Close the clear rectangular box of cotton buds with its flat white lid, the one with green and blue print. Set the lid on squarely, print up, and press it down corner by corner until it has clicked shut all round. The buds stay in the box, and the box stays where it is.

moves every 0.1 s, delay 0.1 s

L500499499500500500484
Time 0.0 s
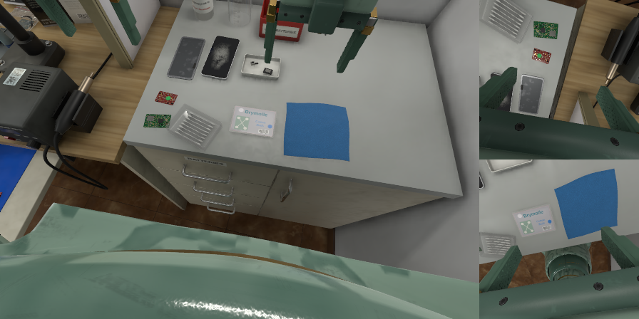C567 R529571327500600500598500482110e591507292 L443568340501600500401501517110e384529298

R501499500 L503501499500502500500
R502499500 L508503498500505500500
R505499501 L518506496500511500500
R508499502 L527509493500518500500
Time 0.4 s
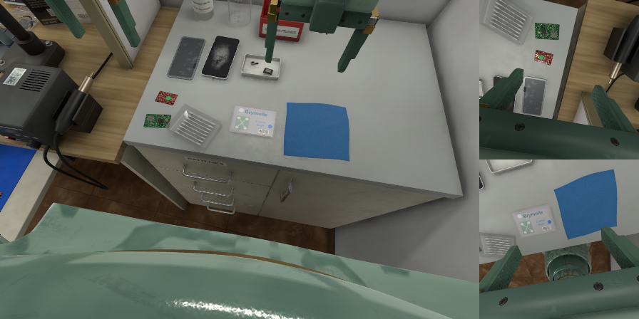C567 R529571327500600500598500482110e591507291 L445569340501600500403501522094e385530299

R510498503 L534513492500523500500
R512497504 L539515491500525500500
R514497505 L541516491500526500500
R516497505 L541515491500526500500
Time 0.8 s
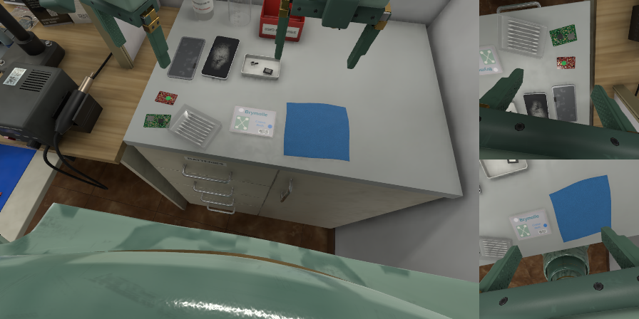C567 R534570329500600500598500482110e594506290 L460575336500600500416500554094e393533306

R516497506 L541515491500527499500
R517497506 L541515491500527499500e533520517
R517497506 L541515491500526500500e535521515
R518497506 L541515491500526500500
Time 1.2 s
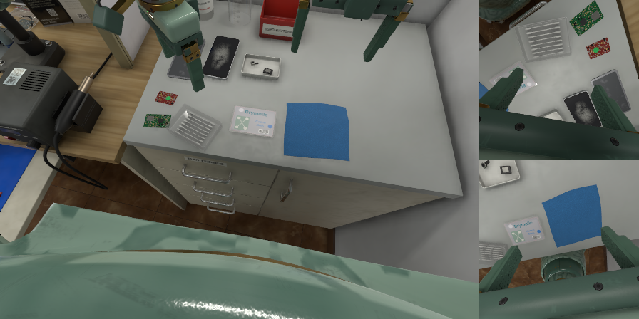C567 R541569331500600500598500482110e598506288 L478582333500600500444500583094e406540314

R517496506 L541515490500526499500
R517497505 L540516490500526499500
R516497505 L540516491501527499500
R514497505 L540517491501526500500e540524502
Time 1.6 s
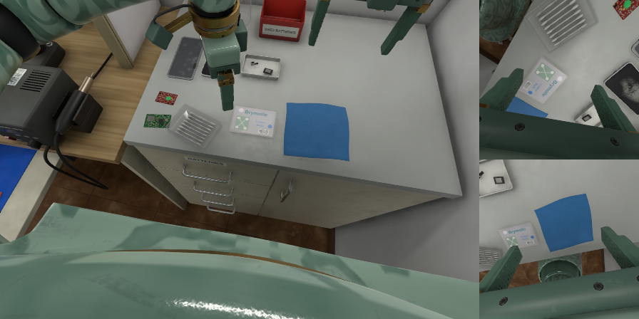C567 R548568334500600500598500482110e601506286 L495589329500600499480501598094e422548319

R512497504 L538521492500524500500
R510498504 L532525493500520499500
R507498503 L522524495501514499500
R505499501 L511520497501507500500
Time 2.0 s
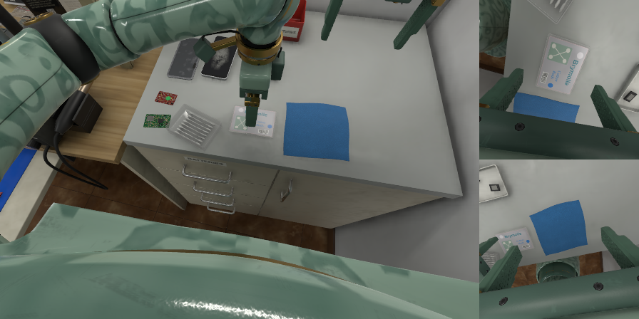C567 R553567336500600500598500482110e603506284 L510598325500600499513501599094e438558319

R503499500 L503512499500503500500
hold
hold
hold
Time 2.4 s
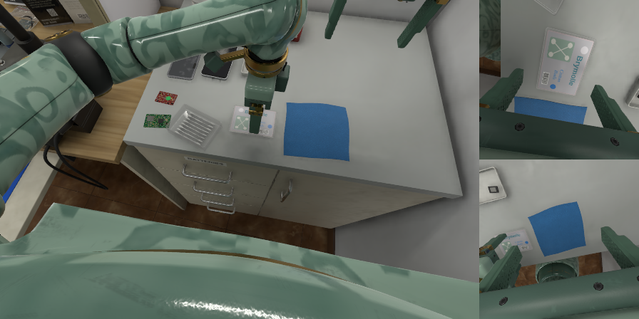C567 R554567337500600500598500482110e604506284 L512603325500600499518501598094e441563317

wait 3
R499499499
hold
hold
L499500499
L498505500
L498511502
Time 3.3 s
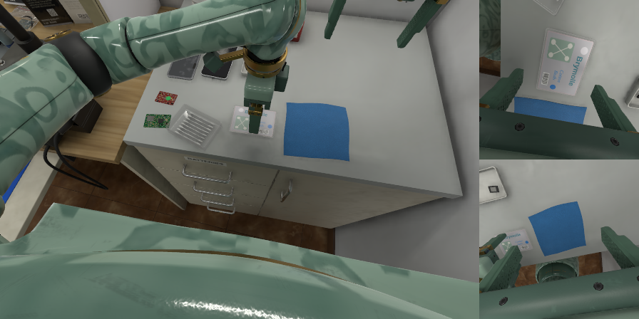C567 R554567336500600500598500482110e603506284 L512603325500600500517500598094e441563317

L497519504
L497523503
L498520501e499519490
L499514500
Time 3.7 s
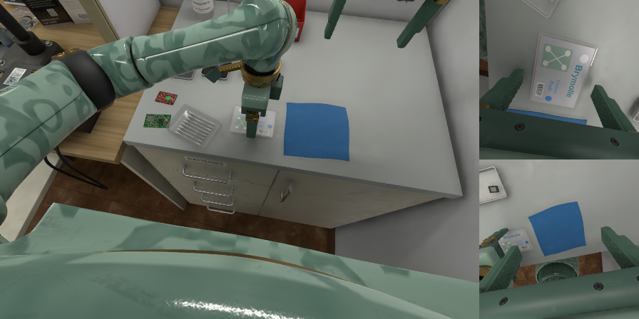C567 R554567336500600500598500482110e603506284 L511611327500600499517501598094e440569315

L500510500
L500507500
hold
hold
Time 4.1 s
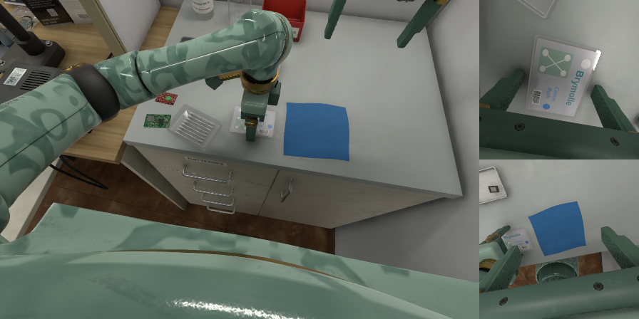C567 R554567337500600500598500482110e603506284 L511615327500600500517500598094e440573312

hold
L500502499500500500473
hold
hold
hold
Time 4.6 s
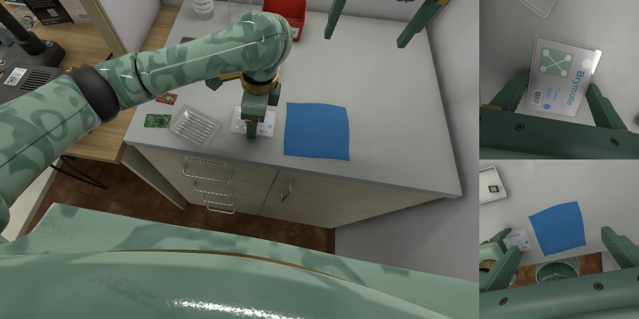C567 R554567337500600500598500482110e604506284 L511615327500600500518499598078e440573312

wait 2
L499498500
L499491500
L499480500
L498470499500501500500
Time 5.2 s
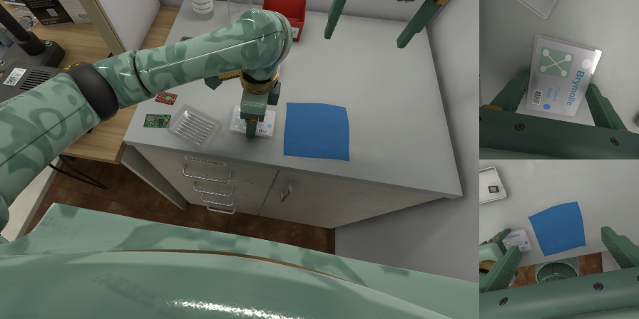C567 R554567336500600500598500482110e603506284 L511614327500600500517500598077e440572313

L488471497500504500500
L470480494500509500500e472489503
L456490493500512500500e459498496
L449497491499514501500e453502490
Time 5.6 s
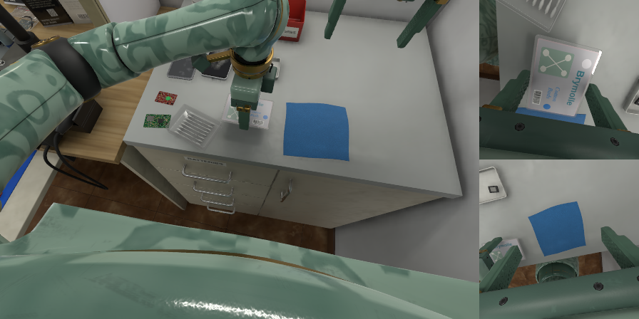C567 R554567337500600500598500482110e603506284 L505603326500600501524499597077e433565316

L449501491499514501500
L451502491500514501500
L460501493500511501500
L472501495499508501500
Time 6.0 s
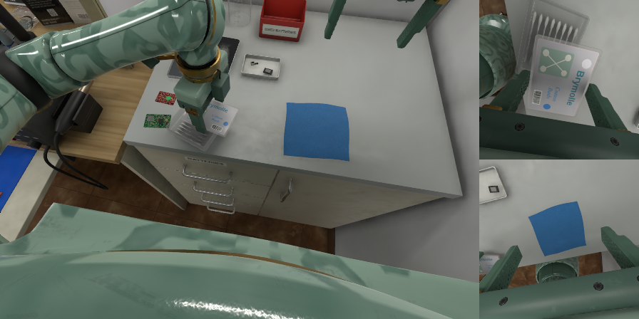C567 R554567337500600500598500482110e603506284 L484603322501600501543499590077e414566310

L484501497499505501500
L493500498
hold
hold
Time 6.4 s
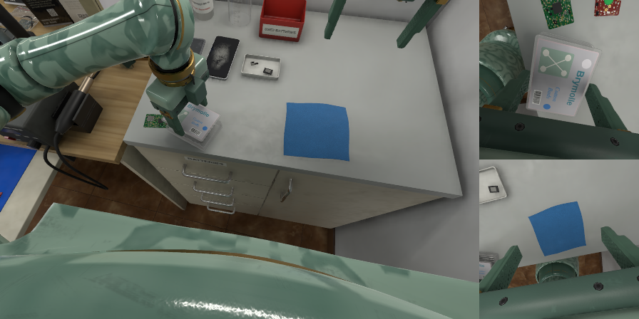C567 R554567337500600500598500482110e603506284 L476603321500600500550500587077e406566307

hold
L500505500
L500511500
L500512499e502513494
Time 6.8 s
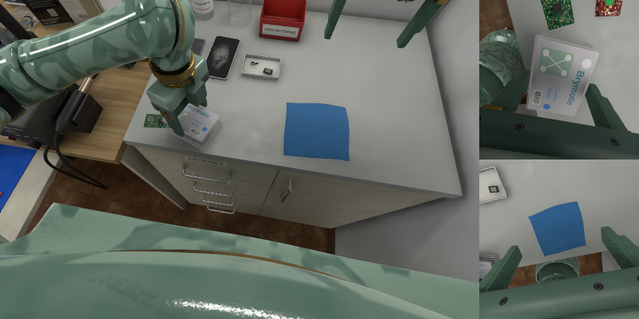C567 R554567337500600500598500482110e603506284 L476605321500600500550500587077e406566306

L500511499
L500510499501499500500
L500509500
L500508500
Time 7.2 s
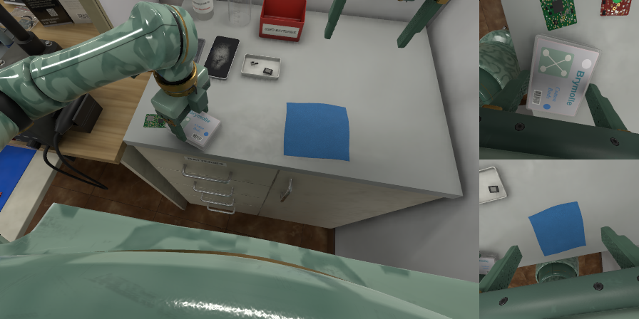C567 R554567336500600500598500482110e603506284 L476609321500600500549500587077e407571304

L500510500
hold
hold
L499505500
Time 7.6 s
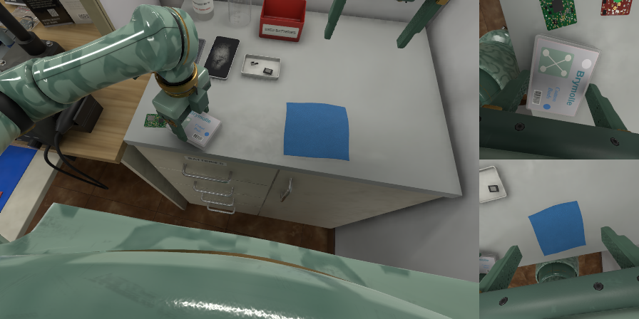C567 R554567337500600500598500482110e603506285 L476610321500600500549500587077e407571304

L499500499
L499497499
L500494500
hold
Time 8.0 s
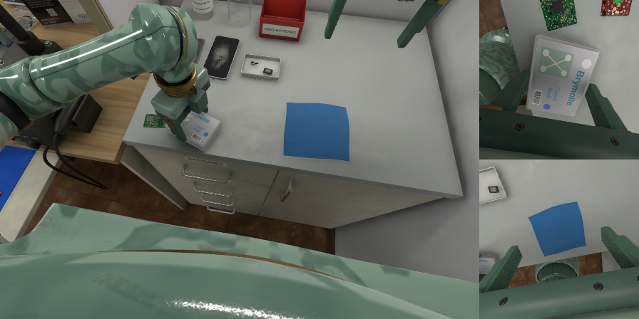C567 R554567336500600500598500482110e603505284 L476609321500600500549500587077e407571304

hold
L500499499
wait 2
L500503500
L500506500
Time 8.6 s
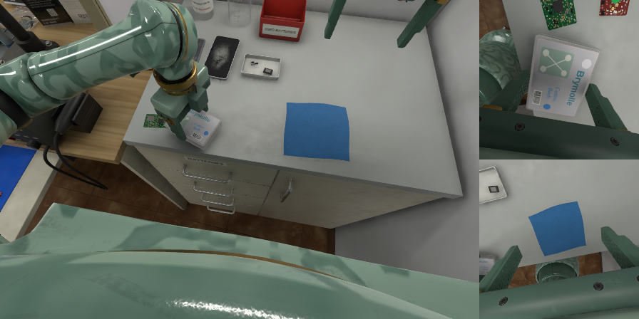C567 R554567336500600500598500482110e603505284 L476608321500600500549500587077e407570305

hold
hold
L499501499500500500511
hold
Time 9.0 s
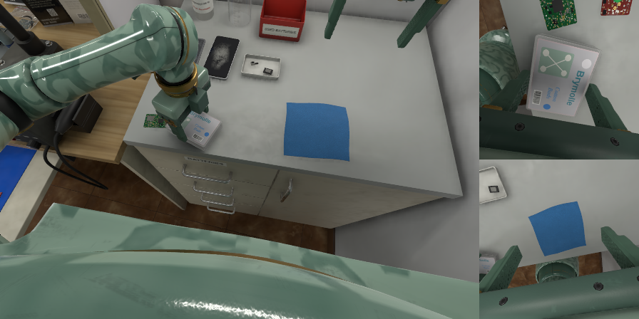C567 R554567336500600500598500482110e603505284 L476609321500600500549500587077e407571304

L500499500
L500495500
L500491500
L500489500
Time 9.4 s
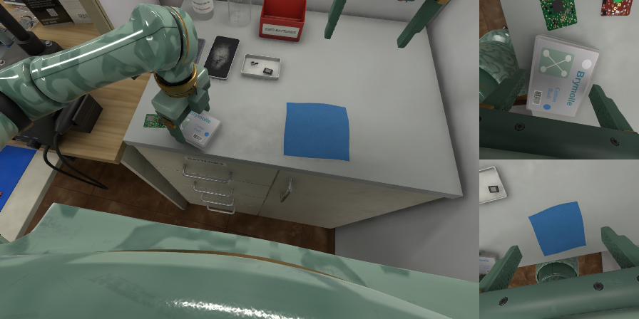C567 R554567336500600500598500482110e603505284 L476609321500600500549500587088e407570304

L500490499
L500493499
hold
hold
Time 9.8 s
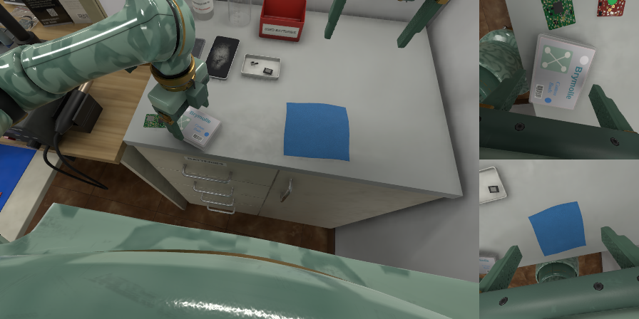C567 R554567336500600500598500482110e603505284 L476605321500600500549500587088e406567306

hold
L497500505500500500460e500503498
L494500511500500500460e499504497
L491500516500500500460
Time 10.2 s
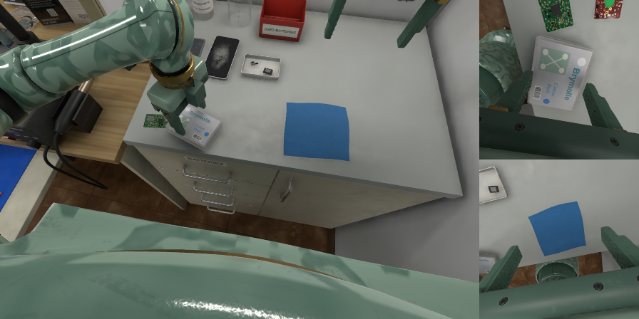C567 R554567336500600500598500482110e603506284 L475605322500600500549500587055e406568306

L489500520500500500460
L490502519500500500470
L492504515
L495507509
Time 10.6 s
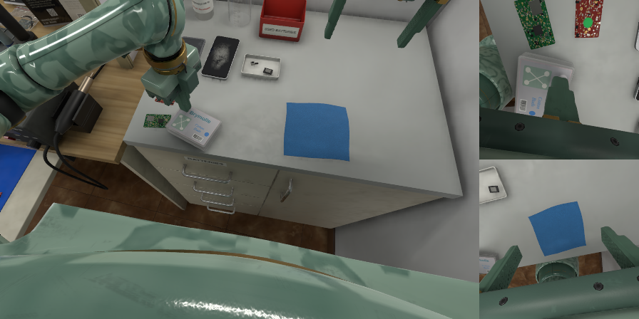C567 R554567336500600500598500482110e603505284 L471606330500600499549500587000e405568304

L498508503
L500508500
L500507499
L500505499
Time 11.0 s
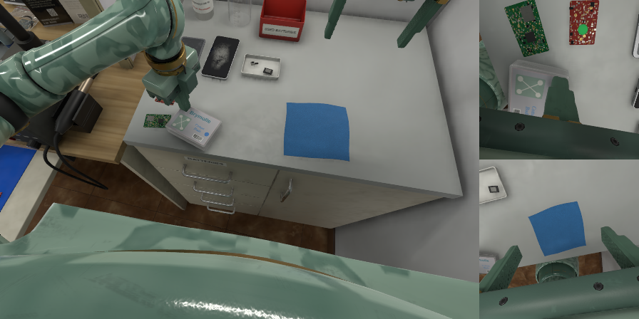C567 R554567336500600500598500482110e603506284 L470609332500600500549500587000e405570303

L500504499
L500498499
L503491497
L517489489
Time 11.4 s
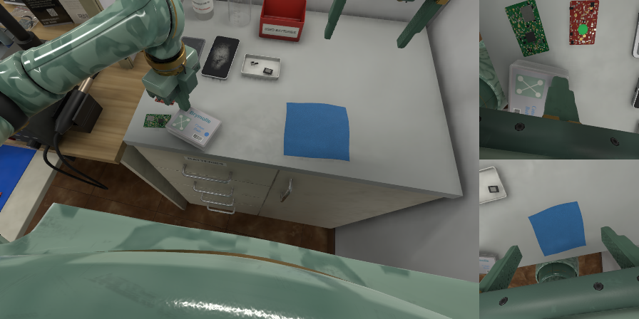C567 R554567336500600500598500482110e603506284 L471608332500600500549500587000e405570303

L533491481e523497514
L542498476e532502514
L540503477e532505512
L525506486e521507505
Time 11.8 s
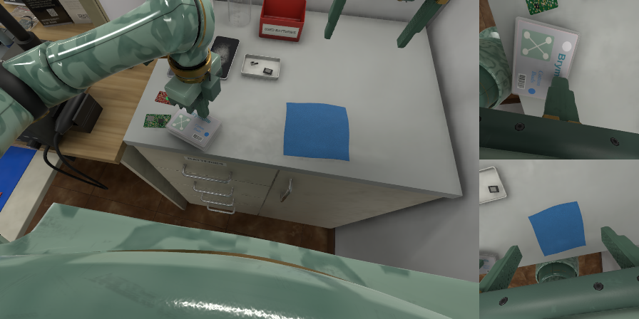C567 R554567336500600500598500482110e603506284 L484606324500600500549500587000e413569308

L509508495
L500509499
L499508499
hold
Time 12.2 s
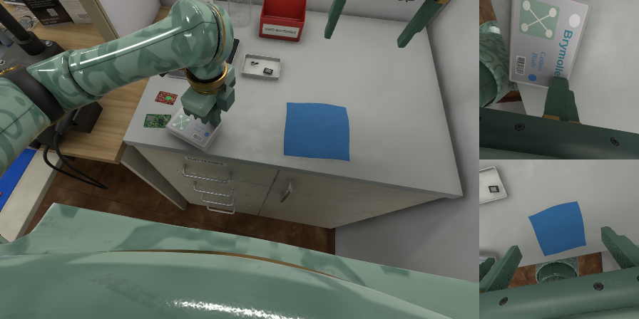C567 R554566336500600500598500482110e603505284 L489609322500600500549500587000e419571309

hold
L499498499
L498491497
L494489489
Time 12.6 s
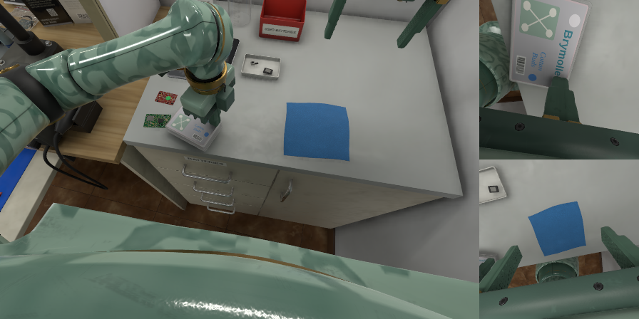C567 R554567336500600500598500482110e603505284 L488608321500600500549500587000e418571309

L488492478
L484497474
L485503475e485503491
L491507483
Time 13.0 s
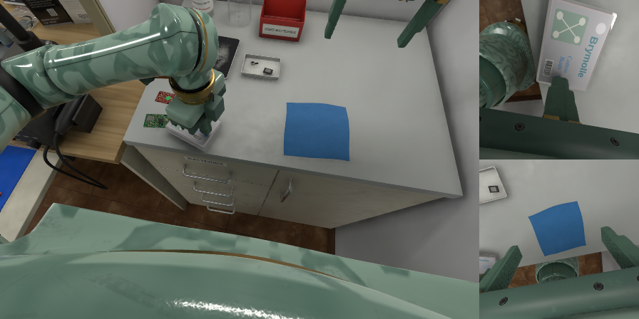C567 R554566336500600500598500482110e603505284 L483606313500600500549500587000e413568309

L497509494
L499509499
L500507500
L500505500
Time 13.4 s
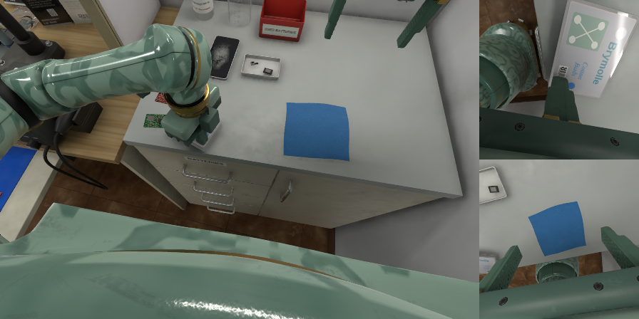C567 R554567337500600500598500482110e603506284 L482609310500600500549500587000e411571306

L500504500
L500498500
L497491501
L482489509
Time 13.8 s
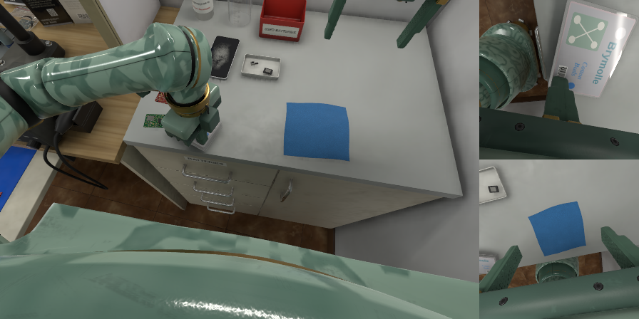C567 R554567336500600500598500482110e603506284 L482608310500600500549500587000e411570306

L466491518e470493487
L458498523e466498479
L460504522e470500478
L475507513
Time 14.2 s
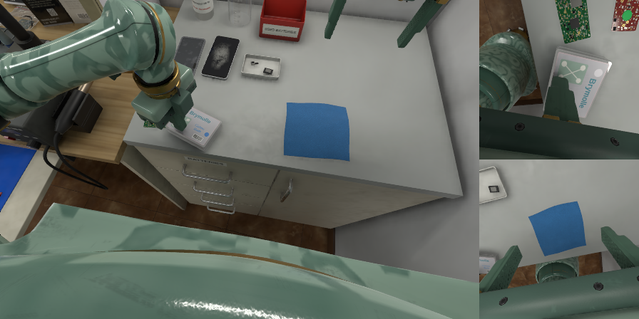C567 R554566336500600500598500482110e604506284 L468606318501600500549500587000e401568302

L491508504501500501500
L499508500
L501508500
hold
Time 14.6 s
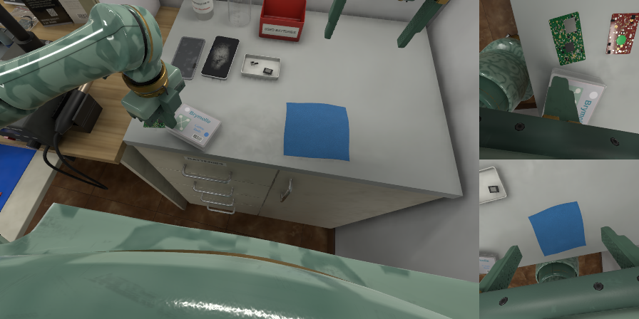C567 R554567336500600500598500482110e603506284 L464609320500600500549500587000e396569297

L500504499
L500496499
L500488499
L501488499
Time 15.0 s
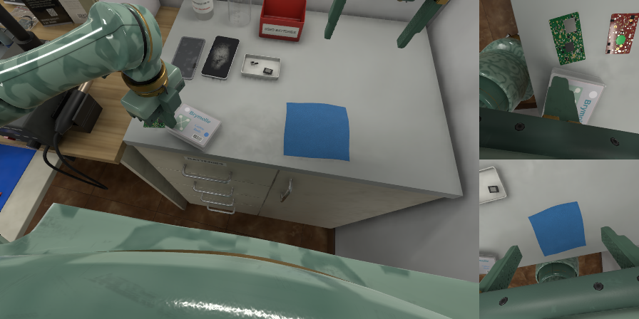C567 R554567336500600500598500482110e603505284 L464608320500600500549500587000e396568297

hold
hold
hold
L499492500500500500540
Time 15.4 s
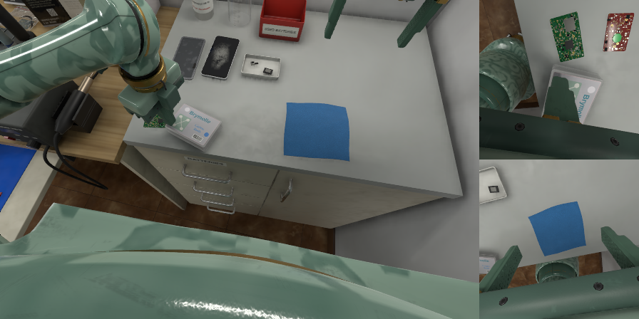C567 R554567336500600500598500482110e603505284 L464605320500600500549500587000e396566299

L498482501500500500540
L494471505500501500540
L489463511500501500540e493474507
L482462517500500500540e490474503
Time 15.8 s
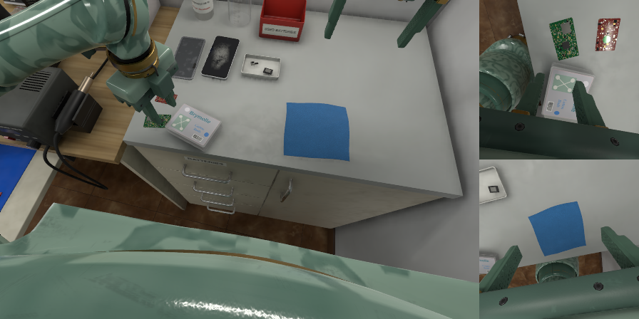C567 R554567336500600500598500482110e603505284 L462596322500600500550500587055e394561301

L477467520499500500540e489477499
L480476517
L487485512
L494493506
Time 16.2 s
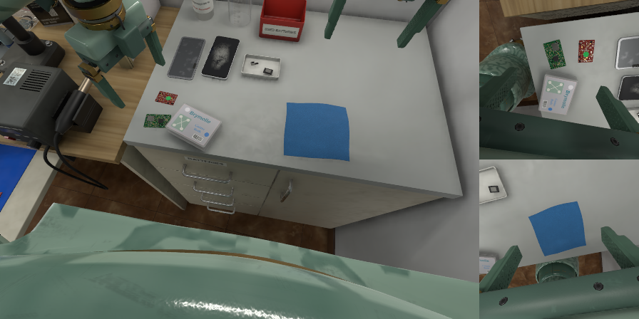C567 R554567336500600500598500482110e604505284 L454584329500600499550500587110e390551301

L498497502
hold
hold
L500500499
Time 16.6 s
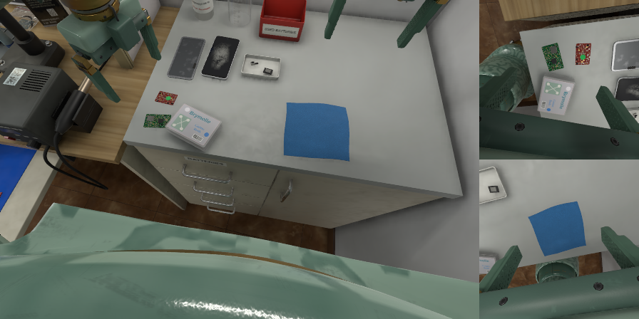C567 R554567336500600500598500482110e603506284 L453583331500600500550500587110e390550301

hold
hold
hold
hold
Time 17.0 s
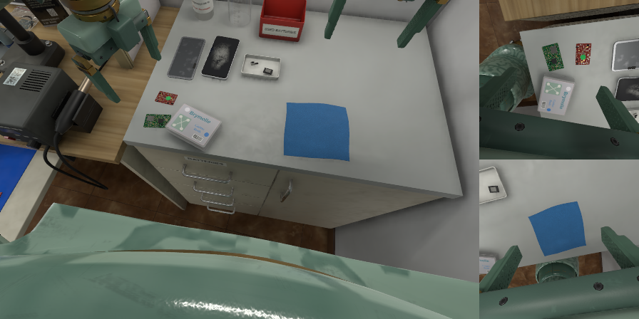C567 R554567336500600500598500482110e603505284 L453583331500600500550500587110e390550301

hold
hold
hold
hold
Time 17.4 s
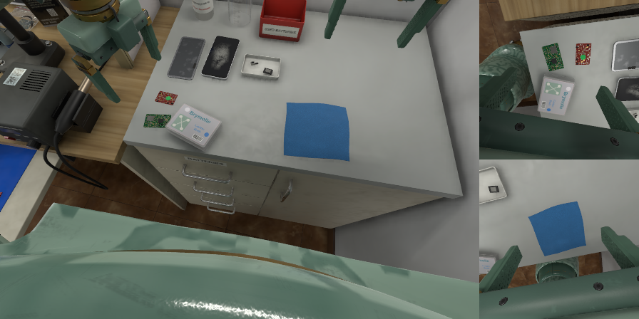C567 R554567336500600500598500482110e603505284 L453583331500600500550500587110e390550301

done
